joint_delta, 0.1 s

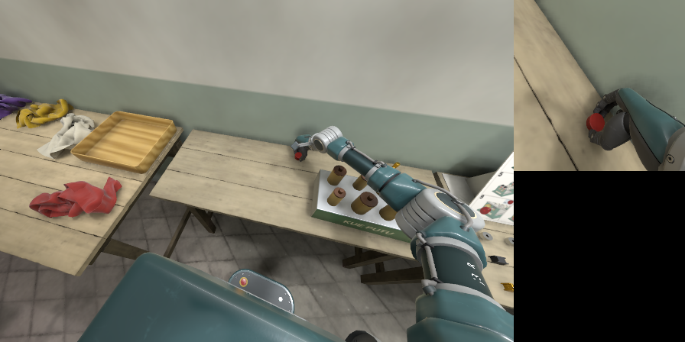R joints 66 21 -83 69 57 -44 21, 660 29 20, 0 1 -100, 83 56 1, 29, tips 15 22 124, 24 67 125, 6 66 125, -10 40 65, -21 39 59. Torso joints 709. Base. Camera 122 24 619, 53 21 -82, 36 -93 0

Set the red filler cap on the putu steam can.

R533536498553533474492484t501516497i499493499m499493498r500500497l501500497 B500500500
